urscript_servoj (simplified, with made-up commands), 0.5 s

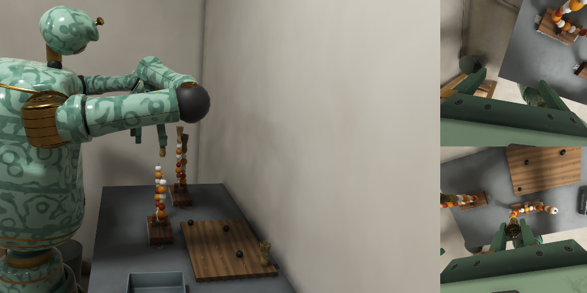R joints 109 14 -80 115 138 -125 152, 388 -10 284, 16 -2 -99, -13 -99 0, 27. L joints 81 79 -63 133 135 -121 95, 360 333 214, 0 -1 -100, 1 -100 1, 110. Torso joints 275. Base. Camera 123 -1173 583, 35 90 -25, 94 -35 6
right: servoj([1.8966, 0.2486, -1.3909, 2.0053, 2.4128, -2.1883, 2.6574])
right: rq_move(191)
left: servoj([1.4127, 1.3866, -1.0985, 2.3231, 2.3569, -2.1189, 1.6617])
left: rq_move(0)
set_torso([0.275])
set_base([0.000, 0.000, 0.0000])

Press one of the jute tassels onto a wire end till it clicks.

right: servoj([1.8802, 0.2123, -1.4060, 2.0135, 2.3781, -2.1633, 2.6833])
right: rq_move(255)
left: servoj([1.4158, 1.3880, -1.0968, 2.3239, 2.3612, -2.1208, 1.6627])
